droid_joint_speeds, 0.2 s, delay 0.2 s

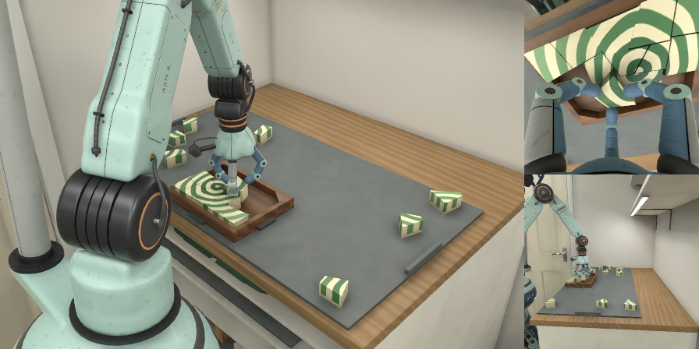R joints -28 26 119 -5 31 -10, 372 200 939, 0 0 -100, 75 66 0, 37, tips 0 -26 133, 23 14 132, -23 14 133. Torso joints 313. Base. Camera -275 -591 1592, 58 63 -52, 73 -69 -3

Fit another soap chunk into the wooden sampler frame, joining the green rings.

[-0.01, 0.03, 0.03, -0.01, -0.06, 0.06, 0.85, 0.000, 0.000, 0.000, 0.000, 0.000, 0.000, 0.000, 0.000, 0.000, 0.000, 0.000, 0.000, 0.00]
